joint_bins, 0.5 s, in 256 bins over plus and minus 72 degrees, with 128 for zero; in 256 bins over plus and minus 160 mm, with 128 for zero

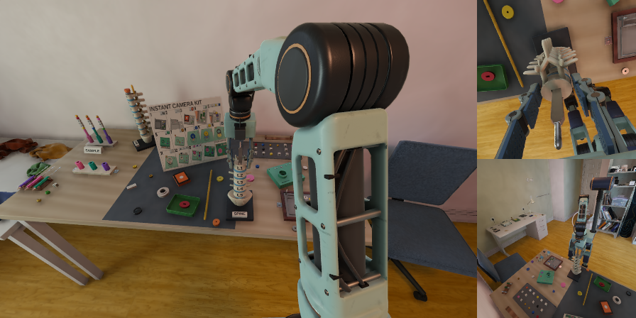R joints -11 23 3 89 -1 68 16, 525 117 264, -1 0 -100, -3 -100 0, 50. Torso joints 441. Base. Camera 6 133 702, 77 -2 -63, -2 -100 0

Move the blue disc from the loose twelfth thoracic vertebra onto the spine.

128 127 128 126 128 131 128 108 128 128 128 128
